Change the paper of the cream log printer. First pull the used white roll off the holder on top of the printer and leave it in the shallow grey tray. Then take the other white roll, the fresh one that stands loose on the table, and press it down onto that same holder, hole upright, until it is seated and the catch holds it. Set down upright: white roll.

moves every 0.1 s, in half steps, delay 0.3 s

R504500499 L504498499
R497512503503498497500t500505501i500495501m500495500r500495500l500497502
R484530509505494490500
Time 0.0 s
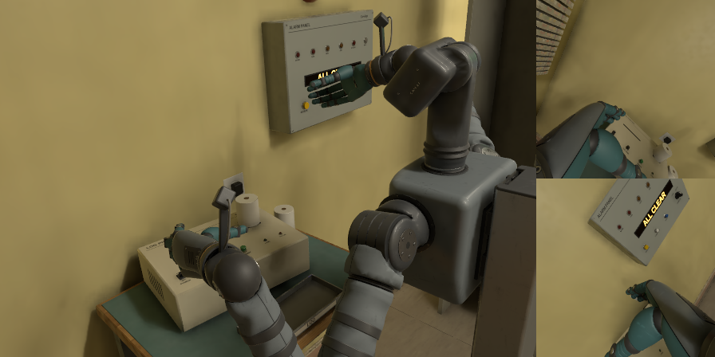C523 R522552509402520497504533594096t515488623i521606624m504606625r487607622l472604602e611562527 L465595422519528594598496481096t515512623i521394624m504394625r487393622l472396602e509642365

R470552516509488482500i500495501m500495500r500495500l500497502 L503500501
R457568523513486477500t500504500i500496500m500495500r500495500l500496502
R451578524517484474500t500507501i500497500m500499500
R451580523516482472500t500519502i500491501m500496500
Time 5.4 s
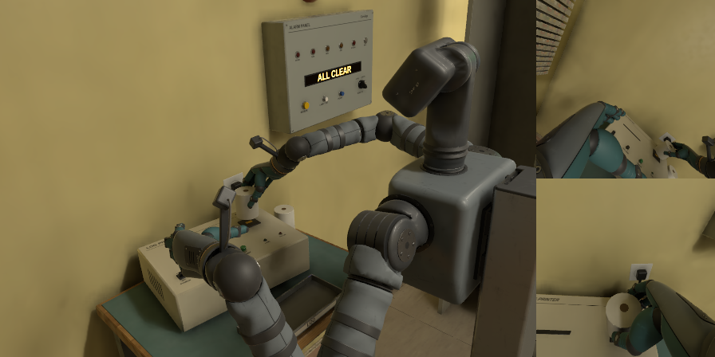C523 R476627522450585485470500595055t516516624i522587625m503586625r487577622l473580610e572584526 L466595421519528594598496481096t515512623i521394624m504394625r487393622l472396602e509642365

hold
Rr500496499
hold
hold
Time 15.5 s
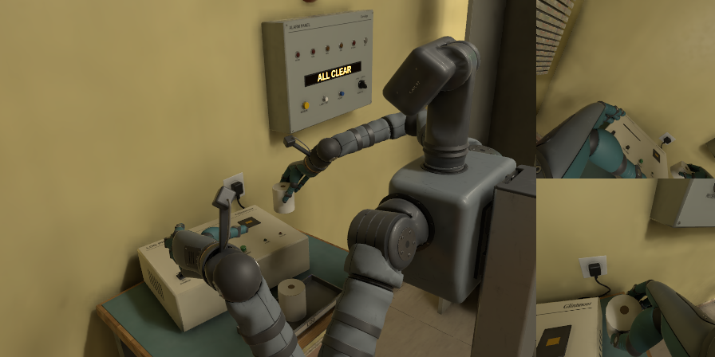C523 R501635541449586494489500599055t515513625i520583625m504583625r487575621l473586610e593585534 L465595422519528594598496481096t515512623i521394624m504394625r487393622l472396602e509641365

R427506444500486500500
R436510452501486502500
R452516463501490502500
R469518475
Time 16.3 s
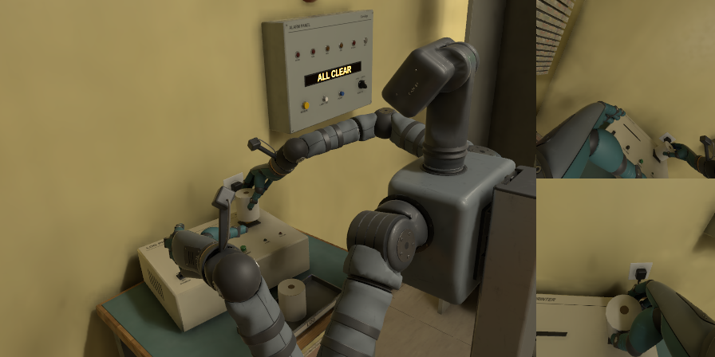C523 R475630523452586485471500596055t516513625i520583625m504583625r487575621l473586610e571582525 L465595422519528594598496481096t515512623i521394624m504394625r487393622l472396602e509642365

hold
R503504497
R505510496
R505512496
R506512500
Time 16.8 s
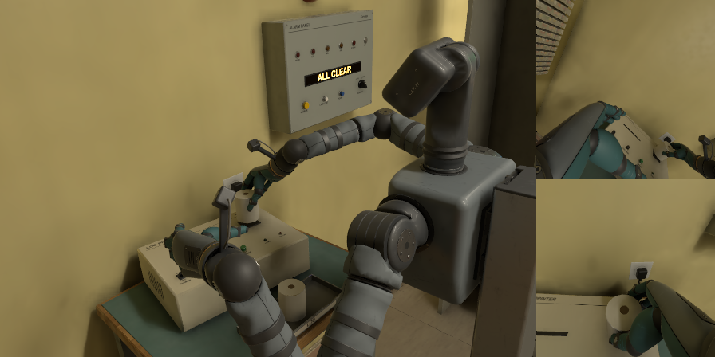C523 R475630523451586485471500596055t516513625i520583625m504583625r487575621l473586610e571583525 L465595422519528594598496481096t515512623i521394624m504394625r487393622l472396602e509642365

R504518501
R504520499
R504528499t503554478r501496500
R502534499
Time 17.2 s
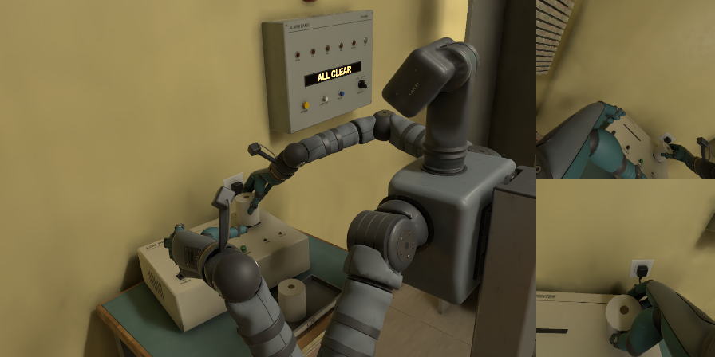C523 R475633522451586485471500596055t516513625i520583625m504583625r487575621l473586610e570584525 L465595422519528594598496481096t515512623i521394624m504394625r487393622l472396602e509642365

R504534499t504554478i500467492m501482496r501494499
R502534499
hold
hold
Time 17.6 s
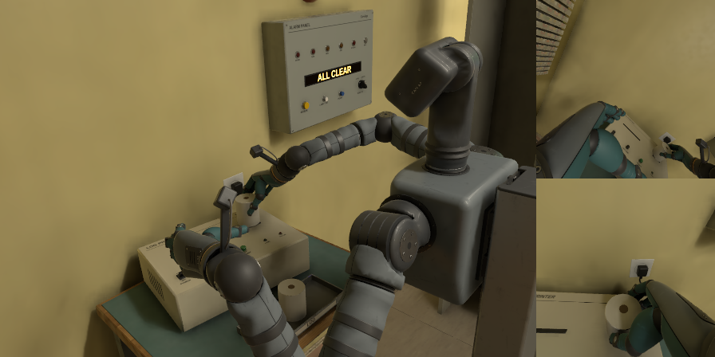C523 R475634522450585486471499596055t517513624i521583625m504583625r487575621l473586610e570585525 L466595421519528594598496481096t515512623i521394624m504394625r487393622l472396602e509642365

R501520497
R501510497
R499502498
R501494497
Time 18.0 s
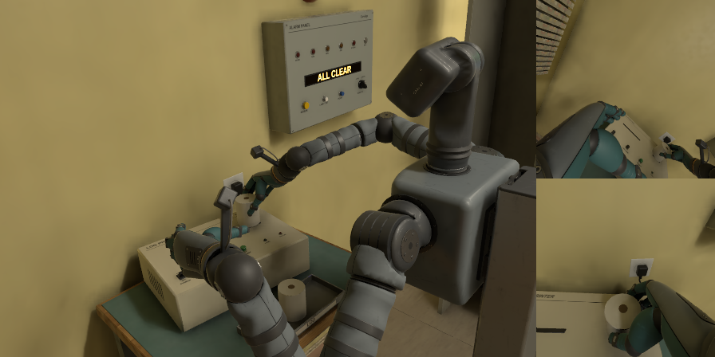C523 R475634522450585486471499596055t519513624i523583625m505583625r488574621l473586610e570585525 L466595421519528594598496481096t515512623i521394624m504394625r487393622l472396602e509642365

R501492497
R501492497498498501500
hold
hold
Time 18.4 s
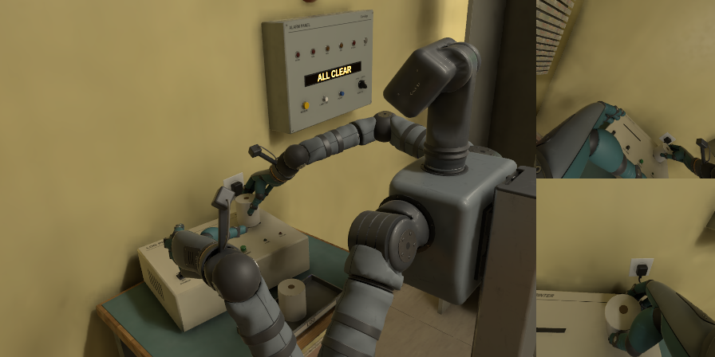C523 R475634522452586485471500596055t518512625i522583625m504583625r487574621l473586610e570584525 L465595422519528594598496481096t515512623i521394624m504394625r487393622l472396602e508642365

R501496497t503543488i499475496m500486498r500496500
R501498497t501516498i499491499m500495499r500499500l500501500
Rt500499500i500501500m500501500r500501500
Rt500499500i500501500r500502500l500501500
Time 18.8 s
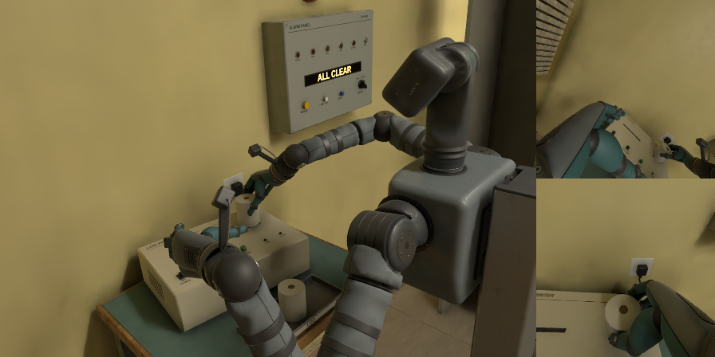C523 R475634522452586485471500596055t517512625i522583625m504583625r487574621l473586610e570584525 L465595422519528594598496481096t515512623i521394624m504394625r487393622l472396602e508642365

Rt500499500i500501500m500502500r500502500l500502499
Rt500499500i500502500m500502500r500503500l500503499
Rt500495499i500505500m500505500r500508500l500506498
R504496501t499490499i500511500m500511500r501514500l500511496
R509480501t499487499i500514500m500514500r501520500l500513494
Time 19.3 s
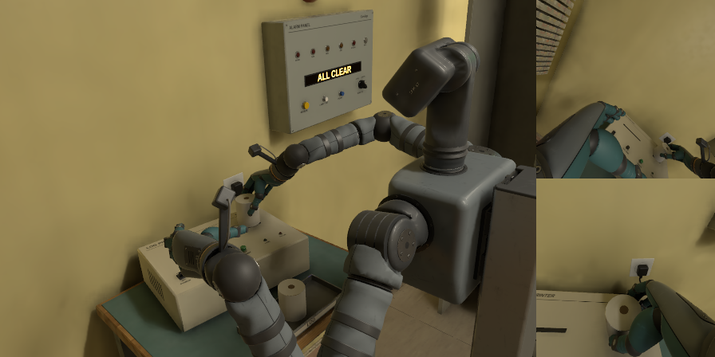C523 R475633522451586485470500596061t517510625i522585625m504585625r487576621l472587610e570584525 L465595422519528594598496481096t515512623i521394624m504394625r487393622l472396602e509642365

R514462504t499486500i499512500m500516500l500511495
R524442503t499490500i499509499m500510500r500511500l499508496
R534430500t499495500r500506500
R550434492i500501500m500499500
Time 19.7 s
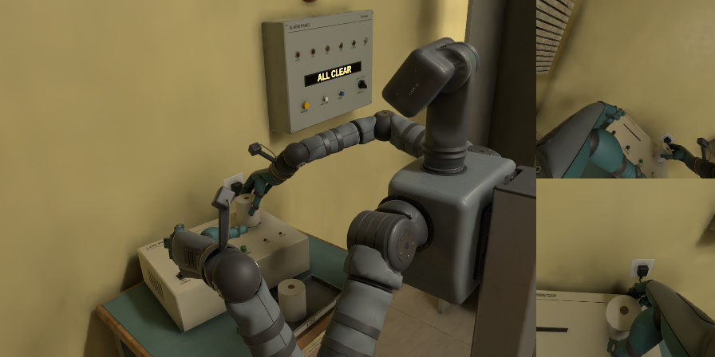C523 R475632522451586484470501595081t516501624i522597626m504596625r488591621l473597606e571583525 L465595422519528594598496481096t515512623i521394624m504394625r487393622l472396602e509642365

R566448485i500498501m500497500
R573462478m500497500
R572474476m500498500e549476509
R556482479l500499501
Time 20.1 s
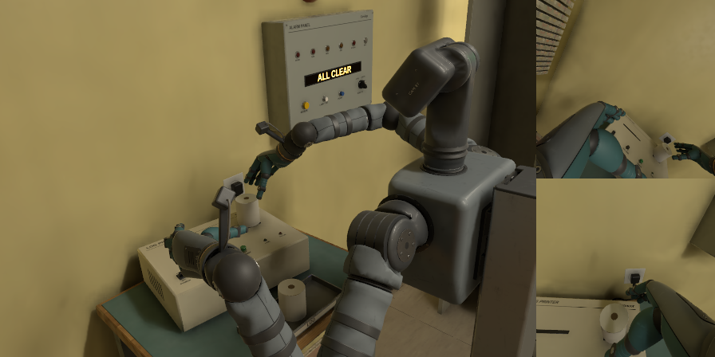C523 R482618522451586484470501595096t515491624i521604625m504606625r488602621l472604602e578576527 L465595422519528594598496481096t515512623i521394624m504394625r487393622l472396602e509642365

R539490485l500498501
R523496493l500498501
R510498499500500500500
hold
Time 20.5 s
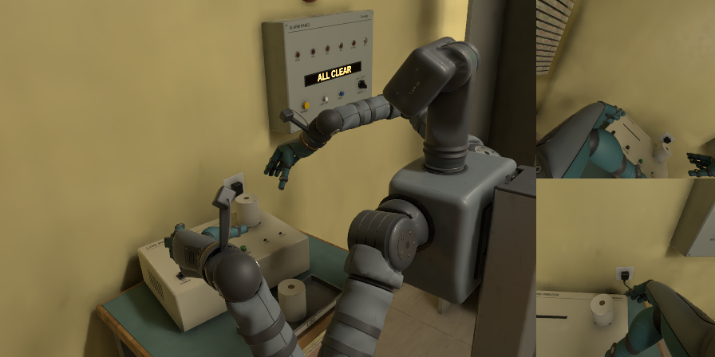C523 R496611517451586485470500595096t515491624i521601626m504603625r488603621l472604602e589571529 L466595422519528594598496481096t515512623i521394624m504394625r487393622l472396602e509641365

hold
hold
hold
hold
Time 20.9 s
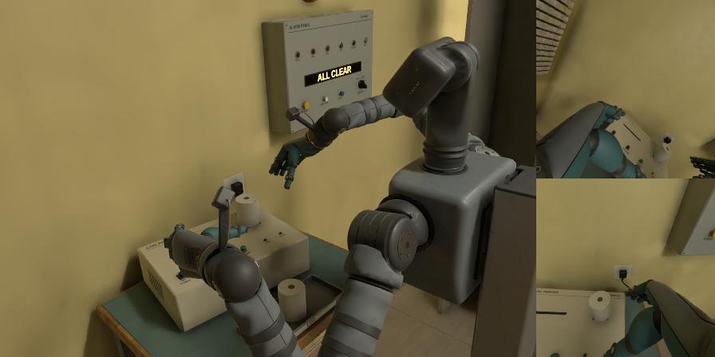C523 R499611516451586484470500595096t515491624i521601626m504603625r488603621l472602603e591571530 L465595422519528594598496481096t515512623i521394624m504394625r487393622l472396602e509642365

hold
hold
hold
hold
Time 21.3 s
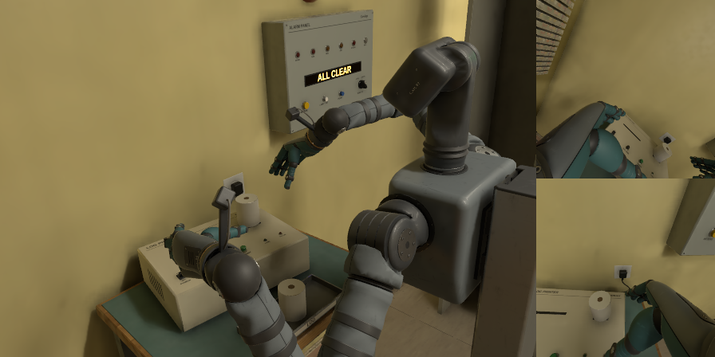C523 R499611516451586484470500595096t515491624i521601626m504603625r488603621l472602603e591571530 L465595422519528594598496481096t515512623i521394624m504394625r487393622l472396602e509642365

hold
hold
hold
hold
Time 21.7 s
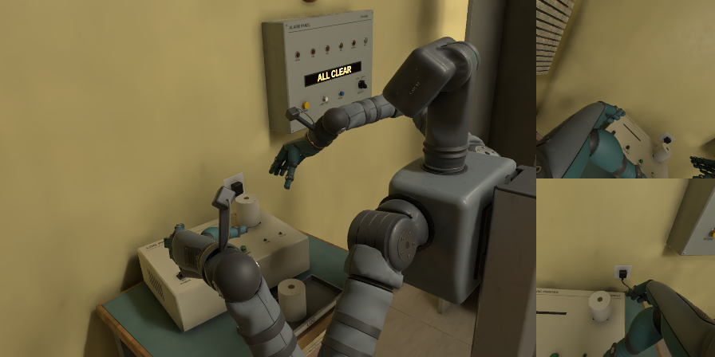C523 R499611516451586484470500595096t515491624i521601626m504603625r488603621l472602603e591571530 L465595422519528594598496481096t515512623i521394624m504394625r487393622l472396602e509642365

done
